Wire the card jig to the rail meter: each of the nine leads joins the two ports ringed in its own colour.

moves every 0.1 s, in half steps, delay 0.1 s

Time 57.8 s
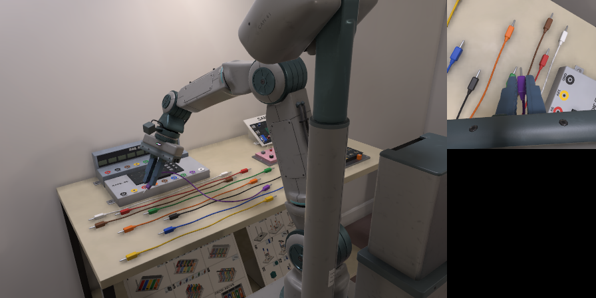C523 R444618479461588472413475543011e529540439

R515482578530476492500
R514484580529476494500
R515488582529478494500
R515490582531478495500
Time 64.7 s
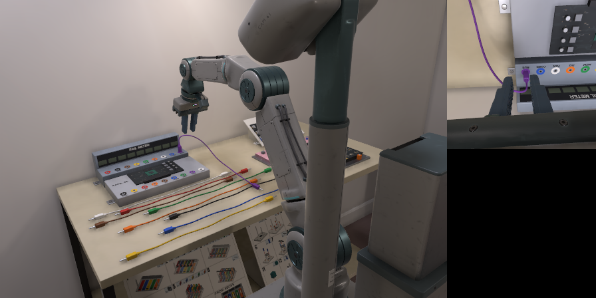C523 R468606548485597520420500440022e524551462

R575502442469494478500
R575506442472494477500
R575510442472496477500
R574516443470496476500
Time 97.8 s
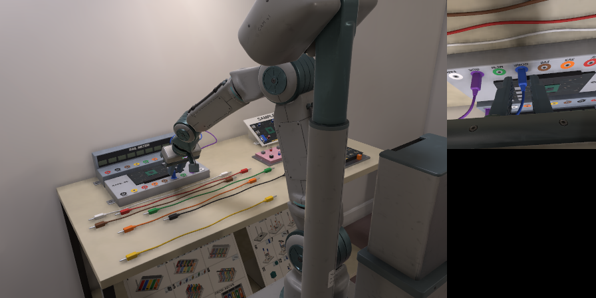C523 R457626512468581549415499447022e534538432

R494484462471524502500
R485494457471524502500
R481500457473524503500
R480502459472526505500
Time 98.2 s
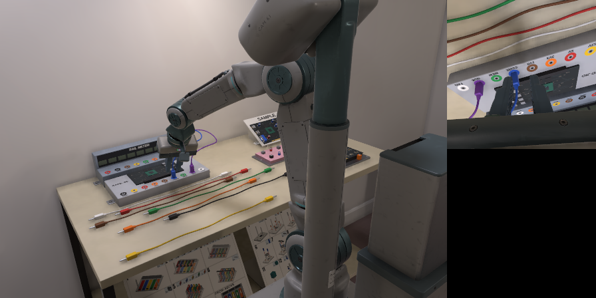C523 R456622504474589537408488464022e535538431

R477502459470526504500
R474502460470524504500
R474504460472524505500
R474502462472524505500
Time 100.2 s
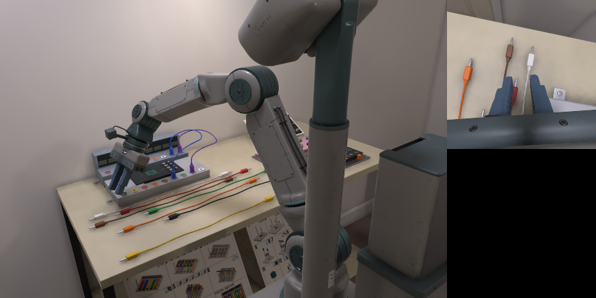C523 R418623475454583467428488569022e516548450

R466518495473524510500
R479526497476524509500
R491520499485516505500
hold
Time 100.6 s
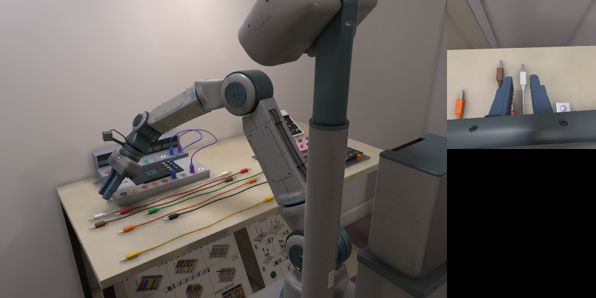C523 R411627474443572462443498582022e514551454

hold
hold
R491522492499500502500
R483544486e486516520
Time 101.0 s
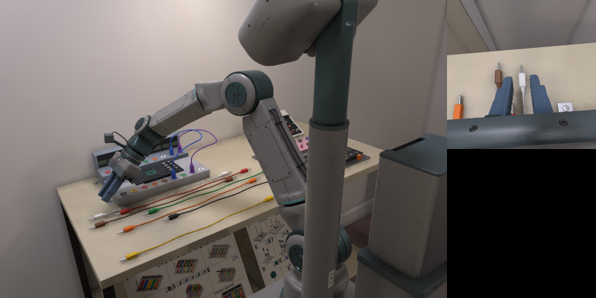C523 R410628474441571461445499583022e514551454

R480550486
R488540493
R493530496
R497520498
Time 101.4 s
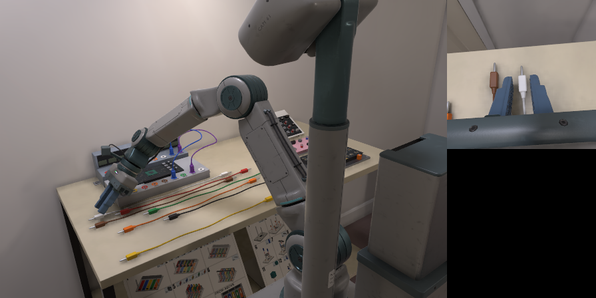C523 R407637471441570461445499583022e511555458

hold
hold
R500500500
hold
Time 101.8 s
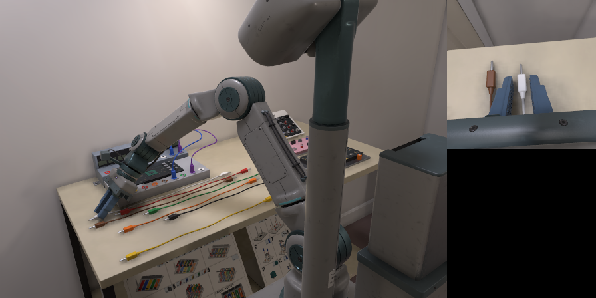C523 R406639471441570461445499583022e510555459

R500500500500500500478
hold
hold
hold
R500496500
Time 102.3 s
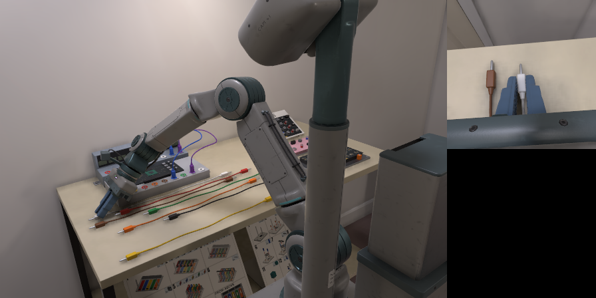C523 R406640471441570461445499583011e510555459

R503476502506494497500
R505454507515488495500
R512442519523482492500
R519442532526478492500
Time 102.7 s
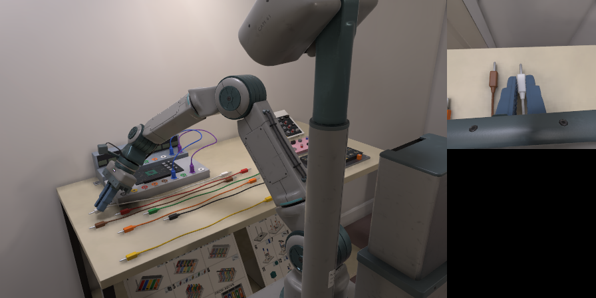C523 R407633472445575463440495580011e510554456

R523444541528476491500
R523448548528478491500
R523448548528478491500
R523450548528476491500
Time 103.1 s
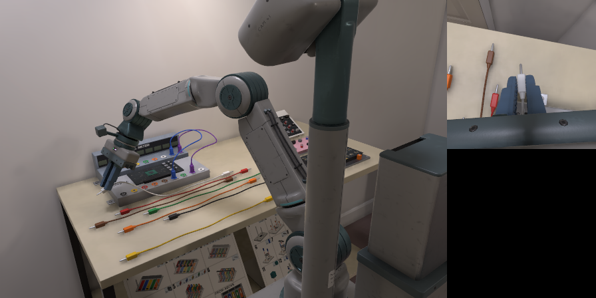C523 R412621481455585471427484566011e511552453

R523450548528476491500
R526452552528478491500
R527454553530478492500
R526456554530476492500
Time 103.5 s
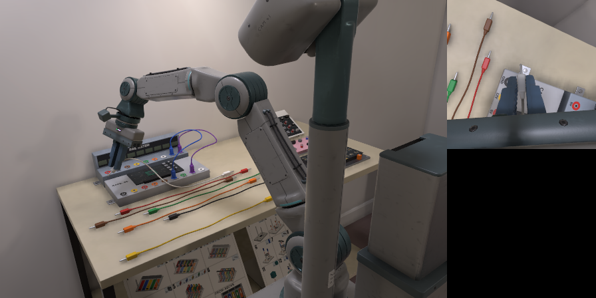C523 R417610492465592484416477548011e510552452

R526460559530476492500
R529466563529478494500
R529470565529478494500
R531474566529478494500
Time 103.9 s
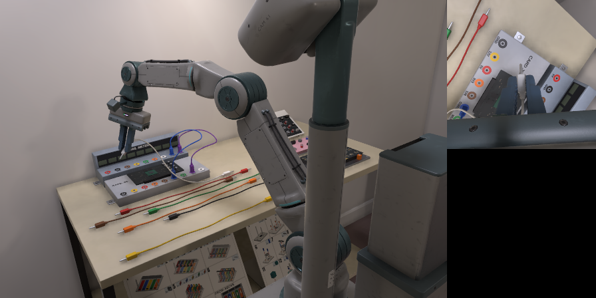C523 R423602505472596499408473528011e510552453

R530482568529478494500
R531484571531478495500
R533490572531476495500
R531494571531476495500
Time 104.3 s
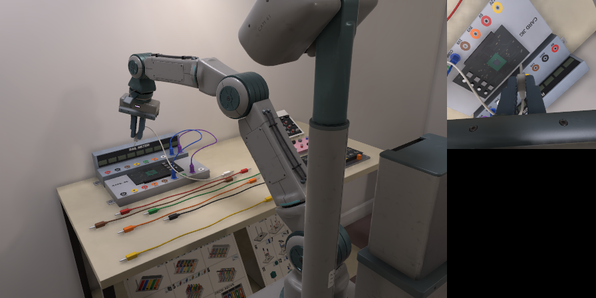C523 R430598520475595516404474506011e511552454

R530498572530478496500
R530500572530478496500
R531504571530478496500
R530508568530478496500
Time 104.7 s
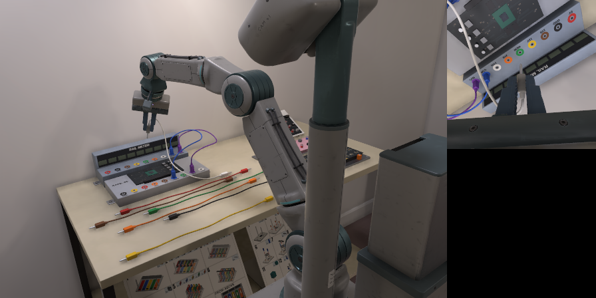C523 R436598535474591532404478483011e514552456

R528516567530478496500
R524528562530478496500
R516546544532478497500
R507560520532478497500
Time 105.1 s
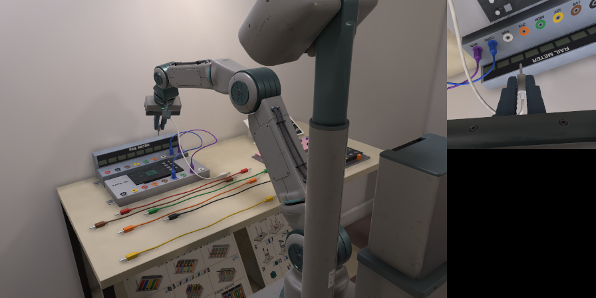C523 R442603549470583546408487464011e518551457

R500564507530478496500
R498564503527478497500
R499554502522484499500
R500540500513490501500
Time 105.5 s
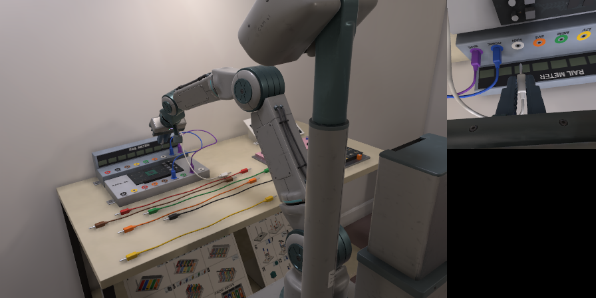C523 R442616551463573557415498447011e520549455

R498522499506494501500
hold
hold
hold
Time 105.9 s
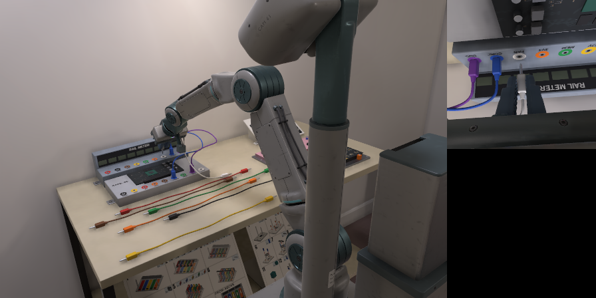C523 R442620551460570559417500444011e520549455

R500500500
hold
R502506501
R502514504
R501518503
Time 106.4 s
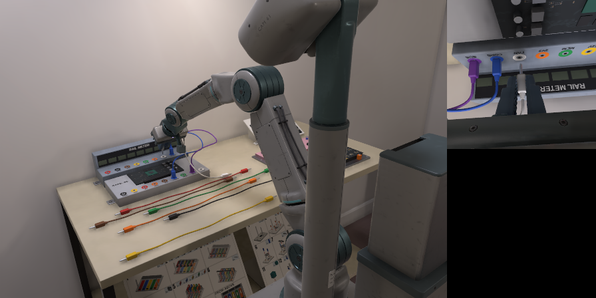C523 R442621551460570559417500444011e520549455

R500516500
R501512498
R502512501
hold
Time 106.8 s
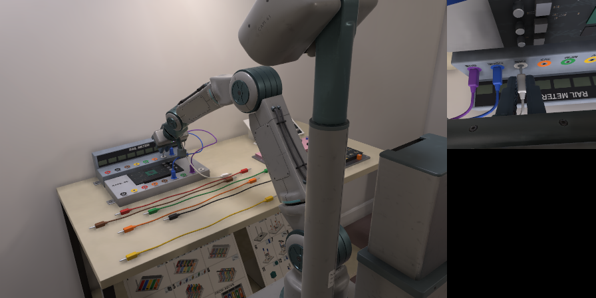C523 R442624551460570559417500444011e519550455

R500506500
hold
hold
R499518502
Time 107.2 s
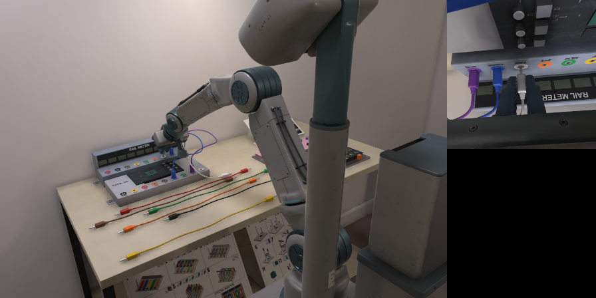C523 R442625551460570560417500444011e518550455

R499530502
R497538505
R496538507
R497538505
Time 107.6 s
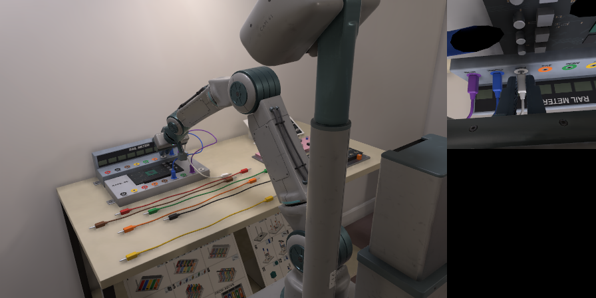C523 R442627551459569560417500444011e517550456

R500532504
R501520503
R502510501
R502504501
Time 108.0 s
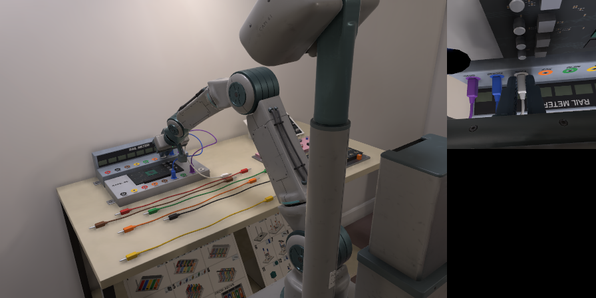C523 R442628551459568560417500444011e517550456

R502500501
hold
R503500499
hold
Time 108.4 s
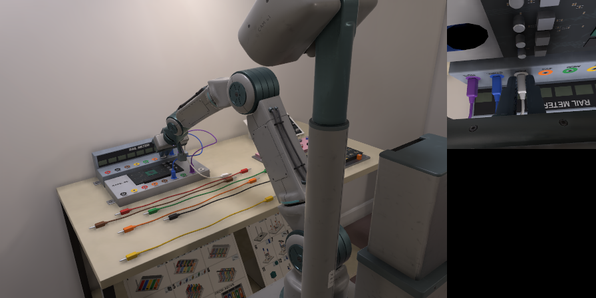C523 R441628551460570559417500444011e517551456

hold
R503500499499502497511
hold
hold
R500498500
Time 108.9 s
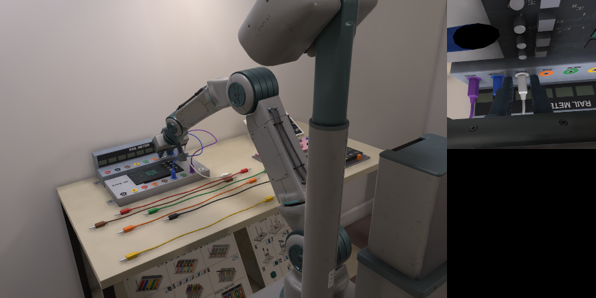C523 R442628551461570560417501445022e517550456

R503488495498496499500
R510472483499492495500
R516456477496488486500
R512450475493480480500
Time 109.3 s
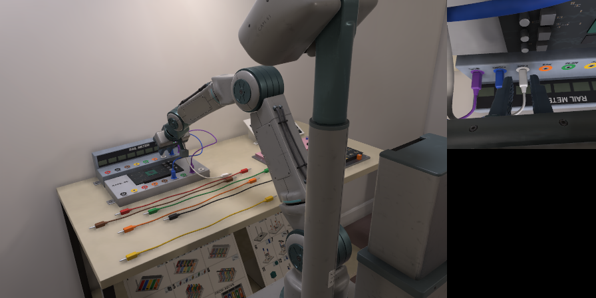C523 R444624549461572558419503442022e520549455

R510448483492474477500
R508446491492472474500
R508446491493472473500
R512450491493472473500
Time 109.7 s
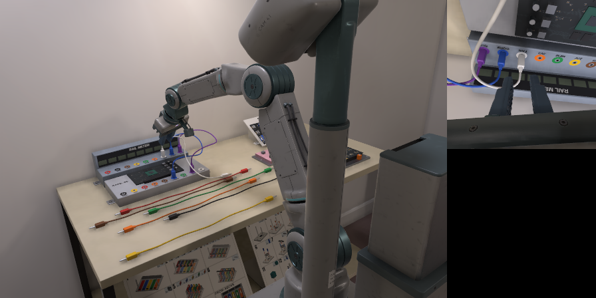C523 R446612546466581547432513428022e526548456

R521452487493472473500
R530456485493472473500
R538462482494474474500
R545470477494474474500
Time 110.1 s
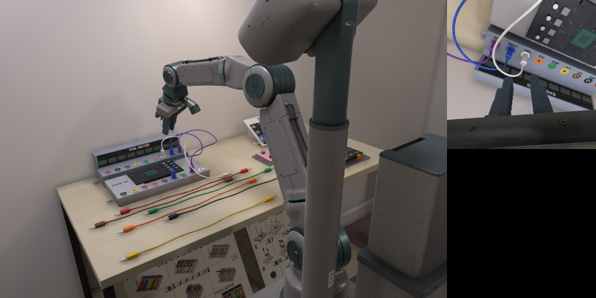C523 R451602543474590536452521415022e527548458

R549480475494472474500
R552486474495472472500
R554492474495474472500
R555498472495474472500
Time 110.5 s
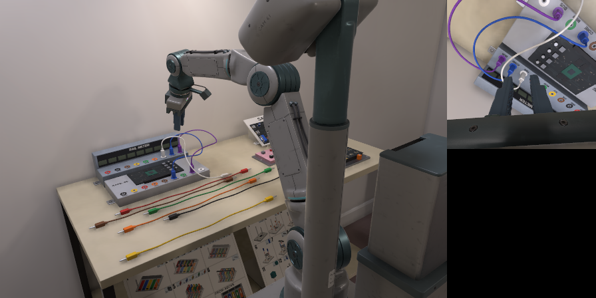C523 R461598537487595529475525407022e529547457

R558502476495474472500
R558504476495474472500
R556510475495474472500
R554514474497474473500
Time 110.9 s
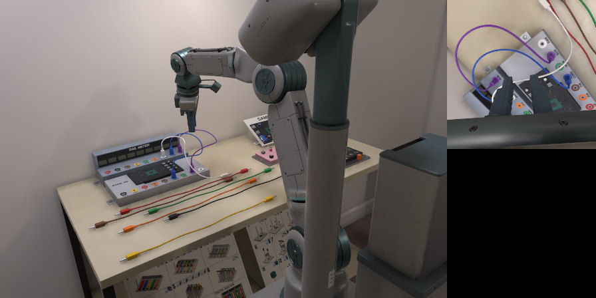C523 R474599532501597525499525403022e532545453

R552520477497474473500
R550526480498472471500
R545534482496472470500
R537542484498474471500
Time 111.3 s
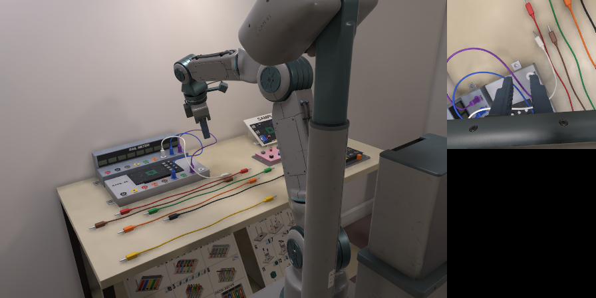C523 R485604527516595525524521405022e534543448

R529548489497474473500
R523550492497474473500e499504509
R520552493500474472500
R519554495500472472500
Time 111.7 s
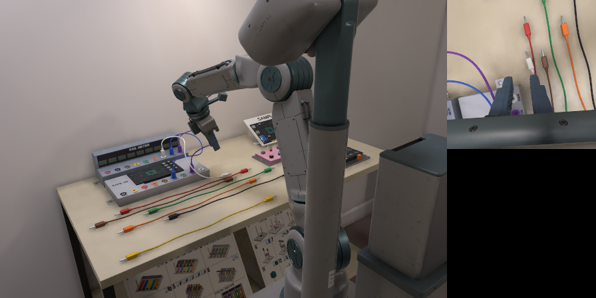C523 R491614525530591528545512412022e534542448

R514554496500472472500
R512554500500474472500
R507542500500478479500
R503520499
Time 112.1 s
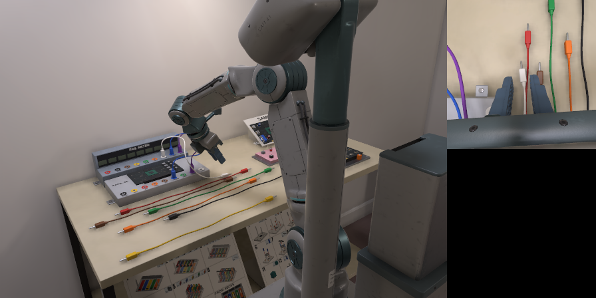C523 R494626525542583536563501423022e532544450

R502504501499498497500
hold
hold
R508522507498500503500
